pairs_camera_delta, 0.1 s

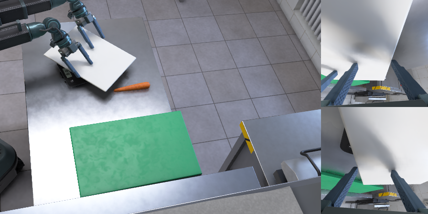R -346 -174 1771, 47 71 53, 54 -70 46, 80. L -304 -316 1875, 42 78 47, 48 -63 61, 80. Camera 1473, 13 -56 -82

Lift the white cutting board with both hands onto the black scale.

R: position x=+1 y=-9 z=+7 rotation rx=+1.8 ry=+0.3 rz=-0.8 | L: position x=-5 y=+12 z=-12 rotation rx=-2.1 ry=+0.7 rz=+2.1
